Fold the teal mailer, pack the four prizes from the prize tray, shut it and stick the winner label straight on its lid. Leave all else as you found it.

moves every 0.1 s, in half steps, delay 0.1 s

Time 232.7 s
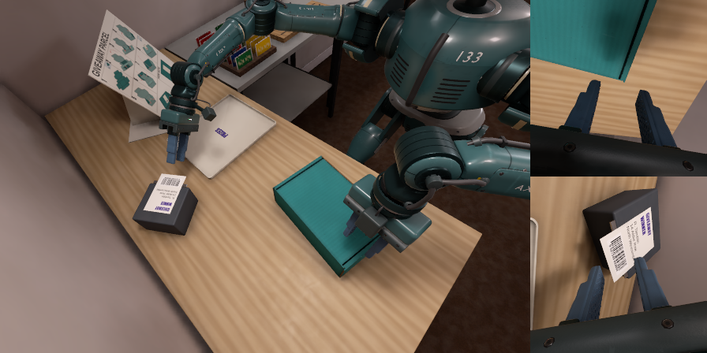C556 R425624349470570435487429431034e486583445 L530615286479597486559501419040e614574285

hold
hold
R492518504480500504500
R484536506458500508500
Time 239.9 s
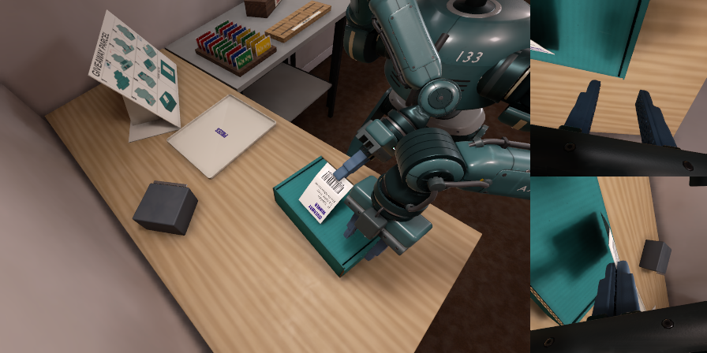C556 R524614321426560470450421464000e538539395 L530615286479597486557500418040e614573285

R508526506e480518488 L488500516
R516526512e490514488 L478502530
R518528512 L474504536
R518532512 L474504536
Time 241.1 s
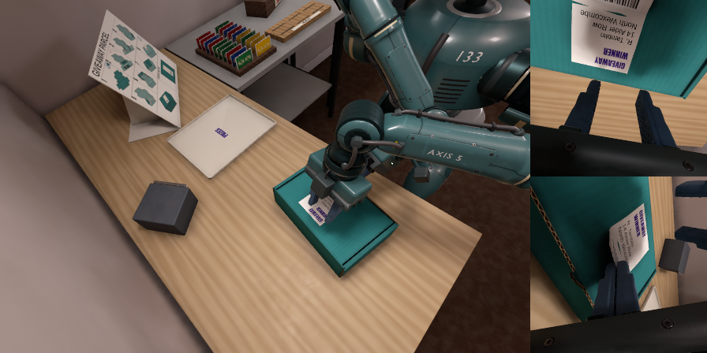C556 R529630325426560469450421465000e535548387 L513621308479597485558500418040e596574294

L480540528e476510514
L492540514
L498536504
L500532500
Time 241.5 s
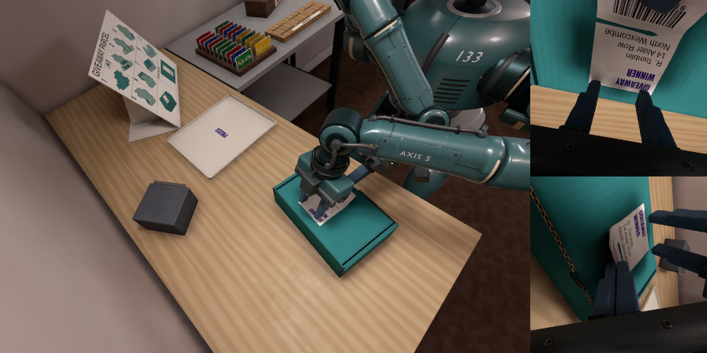C556 R529630325426560469450421465000e535548387 L511630312479597485558500418040e592577296

L500516500
hold
L500508500
hold
R500500500502500498510
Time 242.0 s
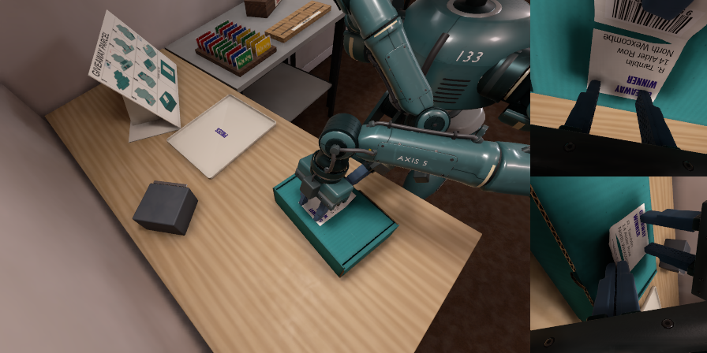C556 R529630325426560469450421465000e535548387 L511631312479597485558500418040e592578295

R500498500502500498508
R500494500500500500509
R502492502
R506492504
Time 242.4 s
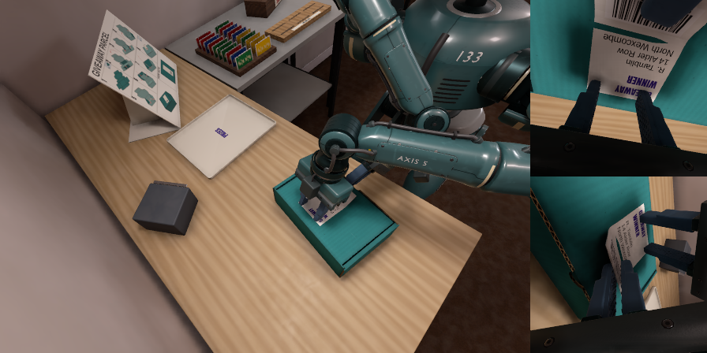C556 R529630325427561469450421465012e534548387 L511631312479597485558500418040e592578295

R514492510496492496500
R522492514492486492500
R526492518488484492500
R524492522490484492503 L500506500
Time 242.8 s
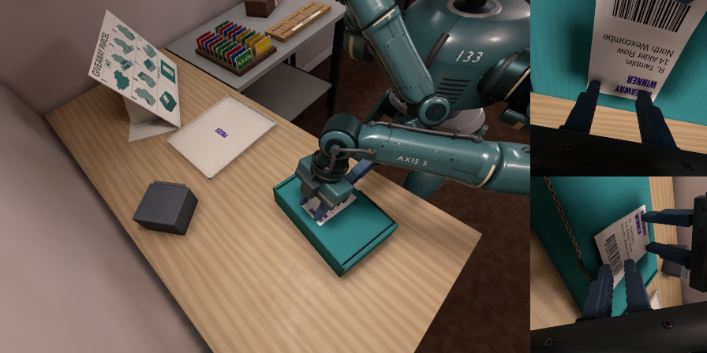C556 R534628328432562460449421465014e532544392 L511631312479597485558500418040e592578295

R506486542498490490500 L500492500
R482480560506496486511 L506478504
R466478570512500482500 L530478522
R456476574516500478514 L552496536
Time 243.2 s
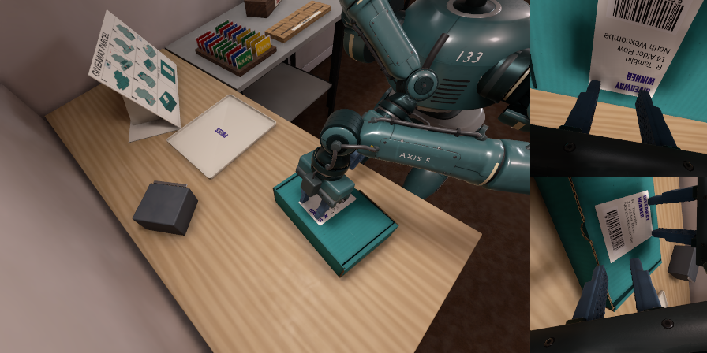C556 R533624338440568457445426461028e526541401 L512628313479597485558500418040e593577295

R450478574518500476500 L538518524e520494488
R452480570516500476500 L512530508
R472490542510500486500 L502522502
R492498512 L502506500
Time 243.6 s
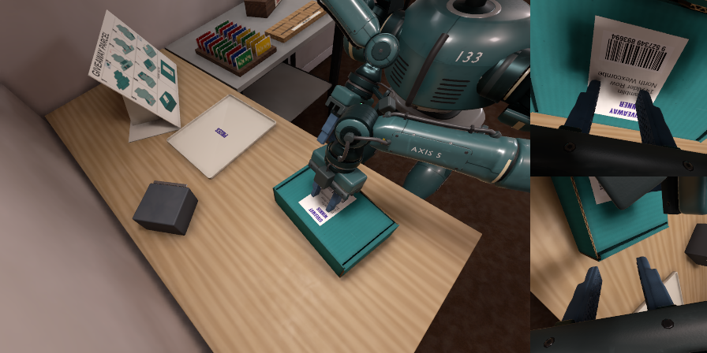C556 R522620354454582466433442453040e510541428 L518632318478596485558500418040e597576293

R500500498502502500500 L502492500
L506478504
R500500500 L530478522
L552494536
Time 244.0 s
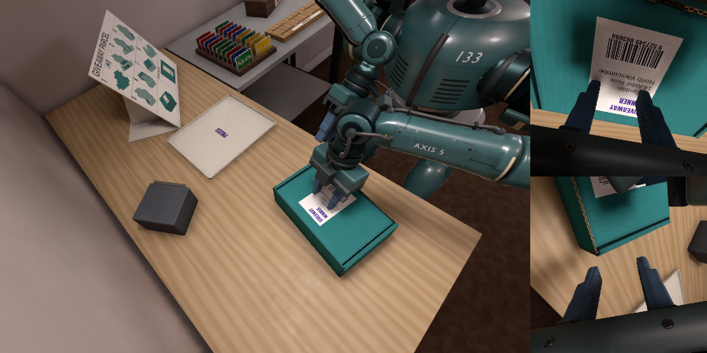C556 R522620354453582467433443453040e510541428 L520629319479597485558500418040e597575293

L538518524
L514532508
L502524502
hold
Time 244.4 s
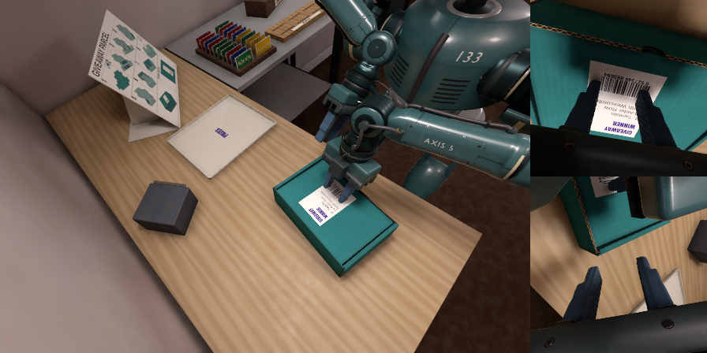C556 R522620354453582467433443453040e510541428 L526632323479597485558500418040e600576291

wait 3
R498500500
hold
R498500500
R498500500
hold
L500504500
L500474500e500482506
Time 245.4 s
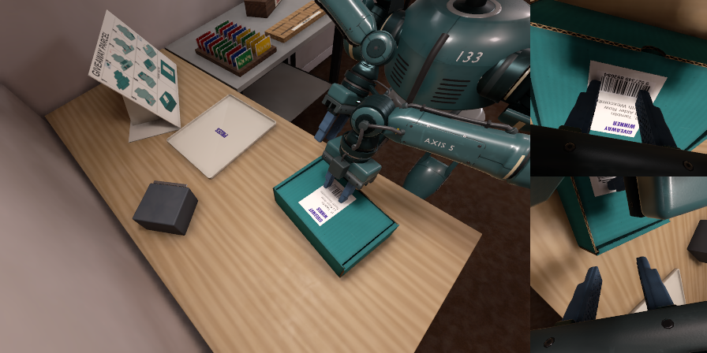C556 R522620354453582467433443453040e510541428 L526632323479597485558500418040e600576291

L498440498500500500512e506466508
L498426488
L498434478500500500526
L496442470
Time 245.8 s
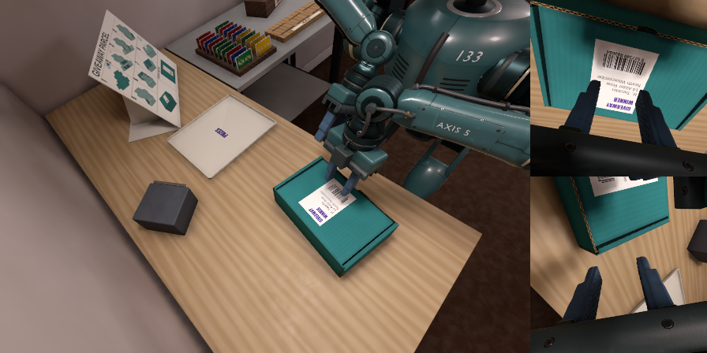C556 R522620354453582467433443453040e510541428 L526620321479597485558500418040e601570292

L496448468500500500539
L496454468
L496456470
L498474484
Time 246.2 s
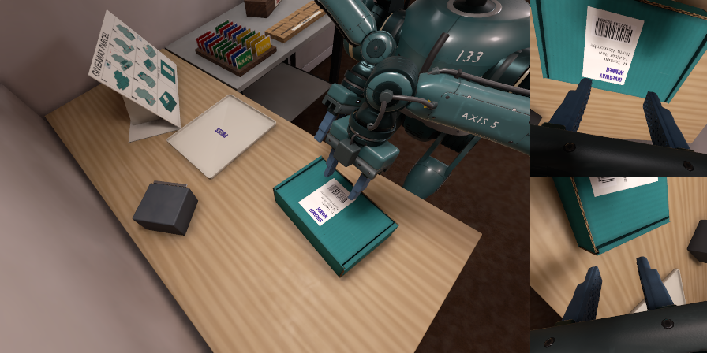C556 R522620354453582467433443453040e510541428 L525609314478597485557500418063e604567292

hold
hold
hold
hold
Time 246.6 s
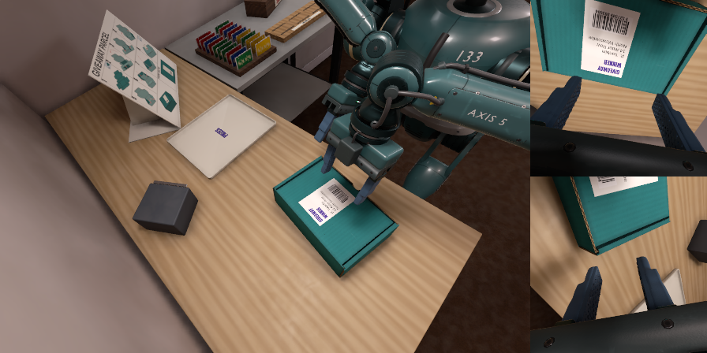C556 R522620354453582467433443453040e510541428 L525606313479597485557500418079e604566292

hold
hold
hold
hold
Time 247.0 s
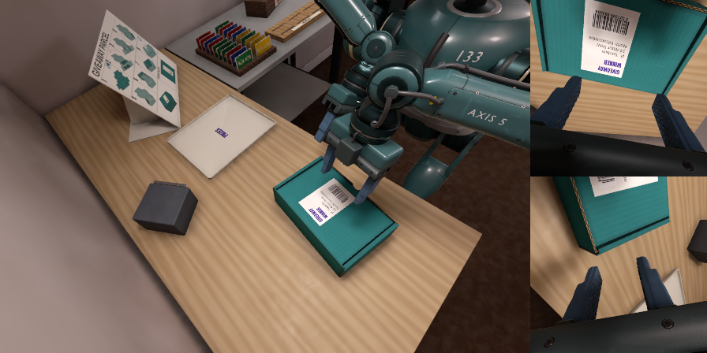C556 R522620354453582467433443453040e510541428 L525606313479597485557500418079e604566292

hold
hold
hold
hold
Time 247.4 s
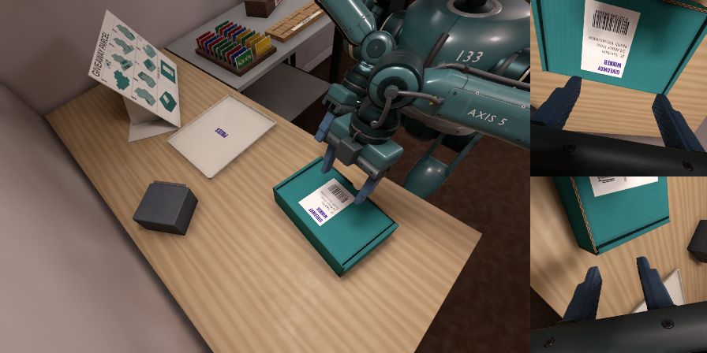C556 R522620354453582467433443453040e510541428 L525606313479597485557500418079e604566292

done
